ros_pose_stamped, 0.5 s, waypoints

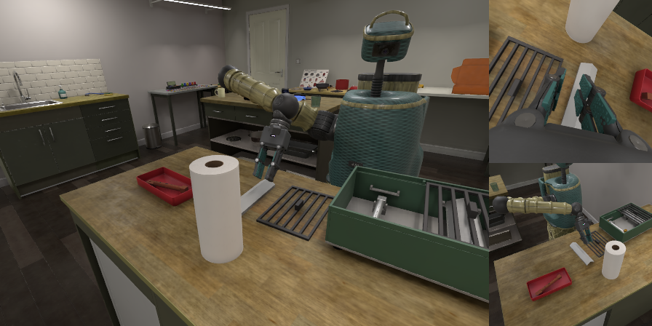R 698 -132 111, 60 6 -80, 17 -98 6, 28. Camera 1271 287 453, -69 -60 -39, -64 76 -4
pose: {position: {x: 0.6978, y: -0.1318, z: 0.1112}, orientation: {x: 0.944, y: 0.093, z: 0.318, w: 0.002}}
gripper: {position: 0.0278}

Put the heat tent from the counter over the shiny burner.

pose: {position: {x: 0.6936, y: -0.1864, z: 0.0796}, orientation: {x: 0.938, y: 0.046, z: 0.343, w: -0.014}}
